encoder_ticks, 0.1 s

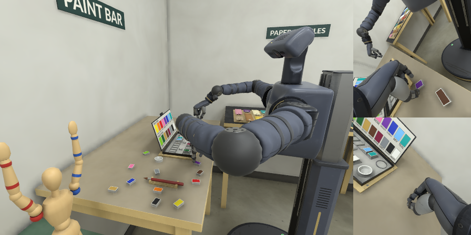R joints 104 80 -105 122 69 -52 35, 495 -313 67, 5 2 -100, 97 25 5, 0, tips 14 37 123, 19 48 125, 6 44 68, -10 41 61, -21 40 55. L joints 94 64 -101 122 119 -53 -67, 390 149 37, 15 -11 -98, 34 94 -6, 22, tips 15 -21 125, 15 -73 126, 6 -43 74, -10 -40 66, -21 -39 59. Torso joints 617. Camera 226 866 433, 33 -90 -28, -94 -34 -1
3229,2964,849,3441,2837,1451,2447,0,14,37,123,19,48,125,6,44,68,-10,41,61,-21,40,55,3119,2781,898,3440,3405,1443,1280,22,15,-21,125,15,-73,126,6,-43,74,-10,-40,66,-21,-39,59,617

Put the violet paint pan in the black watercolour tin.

3229,2964,849,3442,2837,1451,2447,0,14,41,122,18,50,125,6,44,68,-10,41,61,-21,40,55,3112,2782,897,3436,3406,1435,1266,22,15,-21,125,15,-74,126,6,-44,74,-10,-40,65,-21,-39,60,617
